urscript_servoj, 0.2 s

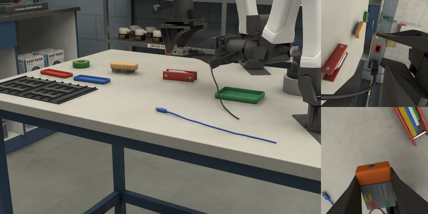R joints 40 20 81 77 85 -91, 364 -81 117, -3 9 -100, -75 -66 -4, 44. L joints 70 10 155 -68 118 -88, 303 -30 117, 73 -67 -11, 6 -9 99, 30. Camera 470 1230 365, -5 -95 -31, -100 5 -1
servoj([0.7013, 0.3563, 1.4067, 1.3441, 1.4820, -1.5859]) # right
rq_move(104) # right
servoj([1.2280, 0.1813, 2.6976, -1.1857, 2.0524, -1.5416]) # left
rq_move(153) # left

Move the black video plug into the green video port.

rq_move(121) # right
